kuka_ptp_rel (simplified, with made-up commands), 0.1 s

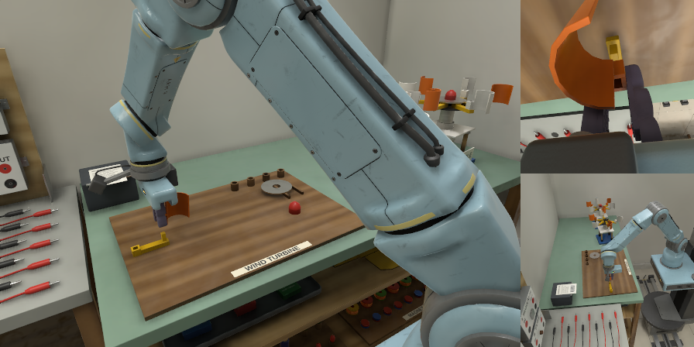R joints -33 38 -16 97 0 54 83, 556 199 73, 0 0 -100, -100 -4 0, 15. Torso joints 504. Base. Camera -38 291 417, 80 -43 -42, -48 -87 -3

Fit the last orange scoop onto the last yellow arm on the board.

PTP_REL {A1 -0.11, A2 0.09, A3 0.01, A4 0.06, A5 0.09, A6 -0.21, A7 0.14}
GRIP(7.9)
